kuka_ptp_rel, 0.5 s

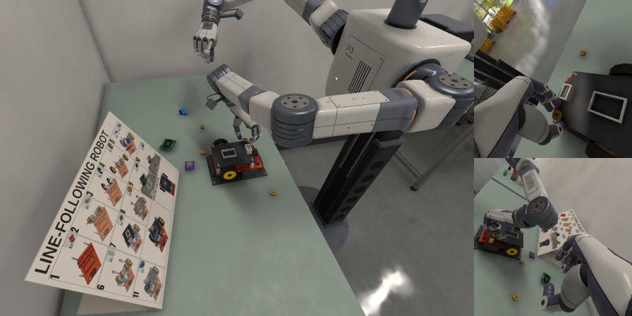R joints 137 70 -142 100 -23 49 108, 516 -283 257, 13 32 -94, 35 87 34, 27, tips 17 18 106, 16 76 107, 6 44 74, -10 40 66, -22 39 59. L joints 84 -4 -98 70 109 -111 -142, 437 -42 87, 0 0 -100, 77 -64 0, 26, tips 15 -27 124, 24 -68 125, 6 -67 125, -10 -41 63, -22 -40 56. Torso joints 721. Base. Camera 646 549 657, -20 -65 -73, -97 25 4

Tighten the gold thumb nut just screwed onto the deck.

R: PTP_REL {A1 0.10, A2 0.12, A3 -0.05, A4 0.11, A5 -0.10, A6 -0.01, A7 0.04}
L: PTP_REL {A1 -4.13, A2 13.91, A3 6.90, A4 7.88, A5 8.36, A6 21.99, A7 45.05}
L: GRIP(25.1)
L: SET_middle({middle_x 1.0, middle_y 0.4, middle_z -0.1})
L: SET_ring({ring_x 0.1, ring_y -0.3, ring_z 2.4})
L: SET_little({little_x -0.3, little_y 0.1, little_z 2.1})
